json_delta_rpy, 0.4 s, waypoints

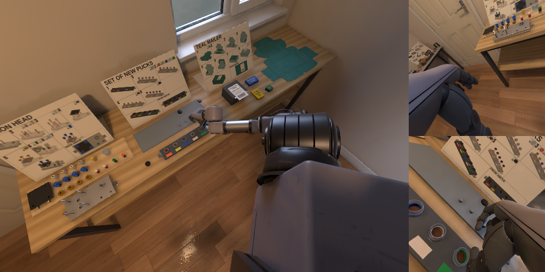R 337 -531 31, 0 0 -100, 88 -47 0, 18, tips 15 23 108, 23 70 110, 5 43 74, -11 40 66, -27 37 59. L 320 310 187, 0 0 -100, -100 0 0, 96, tips 15 12 123, 26 -105 124, 5 -106 125, -16 -106 122, -40 -102 103. Base. Camera 176 -61 865, 11 -43 -89, -97 -25 0

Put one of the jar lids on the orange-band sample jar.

{"right": {"position": {"x": 55.2, "y": -53.6, "z": -11.3}, "rotation": {"roll": -0.2, "pitch": -0.3, "yaw": 28.0}, "thumb": {"thumb_x": 0.1, "thumb_y": -0.2, "thumb_z": 0.0}, "index": {"index_x": -0.5, "index_y": -0.1, "index_z": -0.1}, "middle": {"middle_x": 0.0, "middle_y": 0.0, "middle_z": 0.1}, "ring": {"ring_x": -0.1, "ring_y": -0.1, "ring_z": -0.6}, "little": {"little_x": -0.3, "little_y": -0.1, "little_z": -0.6}}, "left": {"position": {"x": 0.1, "y": 0.3, "z": -0.1}, "thumb": {"thumb_x": 0.0, "thumb_y": -0.1, "thumb_z": 0.0}}, "base": {"forward": 0.1, "left": 0.0, "turn_left": 0.0}}
